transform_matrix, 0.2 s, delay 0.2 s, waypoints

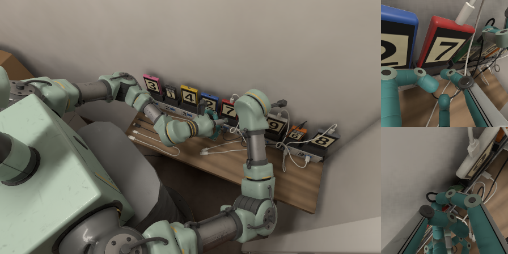R 609 -90 988, 48 19 -85, -77 -38 -52, 21, tips 0 27 100, 8 -12 136, -8 -11 135. L 535 -24 927, 88 -20 -43, 24 -59 77, 10, tips 0 0 147, 16 -10 108, -17 -10 109. Base. Camera 169 -295 1705, 28 39 -88, 75 -66 -5
right matrix: 0.424 -0.766 0.484 0.609 -0.905 -0.380 0.193 -0.090 0.036 -0.519 -0.854 0.988; gripper: 0.021; thumb: 0.000 0.027 0.100; index: 0.008 -0.012 0.136; middle: -0.008 -0.011 0.135
left matrix: 0.405 0.241 0.882 0.535 0.785 -0.587 -0.200 -0.024 0.469 0.773 -0.427 0.927; gripper: 0.010; thumb: 0.000 0.000 0.147; index: 0.016 -0.010 0.108; middle: -0.017 -0.010 0.109
base: 0.000 0.000 0.000

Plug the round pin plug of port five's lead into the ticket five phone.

right matrix: 0.424 -0.780 0.460 0.611 -0.905 -0.381 0.187 -0.090 0.030 -0.496 -0.868 0.996; gripper: 0.015; thumb: 0.000 0.028 0.100; index: 0.003 -0.009 0.136; middle: -0.004 -0.007 0.136
left matrix: 0.405 0.242 0.882 0.536 0.785 -0.587 -0.200 -0.024 0.469 0.773 -0.428 0.927; thumb: 0.000 -0.001 0.146; index: 0.016 -0.009 0.109; middle: -0.017 -0.010 0.108
base: 0.000 0.000 0.001
